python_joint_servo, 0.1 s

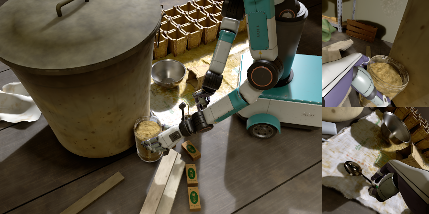R joints 32 -11 -78 42 -14 -67 138, 276 108 37, -18 25 -95, 57 -76 -31, 19, tips 16 31 122, 23 64 123, 6 65 123, -8 31 78, -18 32 71. L joints 5 23 -9 66 60 24 43, 448 377 138, 74 -35 -57, -42 -91 0, 93, tips 16 10 122, 21 -103 119, 4 -100 123, -12 -97 120, -28 -96 101. Torso joints 6. Camera 183 1193 1204, 18 -67 -72, -98 -22 -4
right.servo_j([0.553, -0.196, -1.356, 0.733, -0.252, -1.168, 2.412])
right.gripper.move(0.019)
right.move_thumb(0.016, 0.031, 0.122)
right.move_index(0.023, 0.064, 0.123)
right.move_middle(0.006, 0.065, 0.123)
right.move_ring(-0.008, 0.031, 0.078)
right.move_little(-0.018, 0.032, 0.071)
left.servo_j([0.092, 0.409, -0.157, 1.147, 1.053, 0.422, 0.758])
left.gripper.move(0.093)
left.move_thumb(0.016, 0.010, 0.122)
left.move_index(0.021, -0.103, 0.119)
left.move_middle(0.004, -0.100, 0.123)
left.move_ring(-0.012, -0.097, 0.120)
left.move_little(-0.028, -0.096, 0.101)
torso.move(0.006)

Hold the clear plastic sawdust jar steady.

right.servo_j([0.572, -0.199, -1.393, 0.713, -0.215, -1.162, 2.441])
right.move_thumb(0.015, 0.031, 0.122)
right.move_middle(0.006, 0.065, 0.122)
right.move_ring(-0.008, 0.032, 0.078)
left.servo_j([0.091, 0.407, -0.152, 1.153, 1.053, 0.420, 0.751])
left.gripper.move(0.082)
left.move_thumb(0.014, 0.003, 0.122)
left.move_index(0.021, -0.097, 0.121)
left.move_middle(0.004, -0.094, 0.124)
left.move_ring(-0.013, -0.097, 0.119)
torso.move(0.005)
